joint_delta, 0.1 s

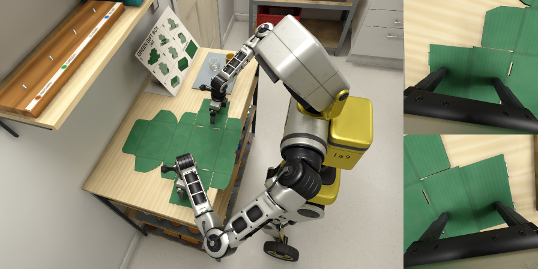R joints 80 49 -103 107 69 -69 65, 438 -203 866, 15 0 -99, -3 -100 0, 110. L joints 47 42 -59 104 54 -91 49, 446 194 866, 14 -1 -99, -3 -100 0, 110. Torso joints 449. Base. Camera 120 565 1892, 28 -50 -82, -94 -31 -13

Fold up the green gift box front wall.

R491519495561474480594501 L512494494471509515434501 T499 B500500500
